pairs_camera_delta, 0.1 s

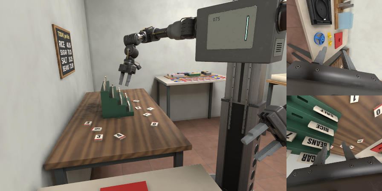R -124 -75 1115, -24 97 -1, 76 18 -63, 48. L 298 143 474, -79 62 0, -62 -79 -3, 47. Base. Camera 419, -4 -97 -25

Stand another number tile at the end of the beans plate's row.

R: position x=+25 y=+31 z=-38 rotation rx=+5.8 ry=-3.4 rz=-6.0 | L: position x=+0 y=+0 z=+0 | base forward=+0 left=+0 turn_left=+0.0
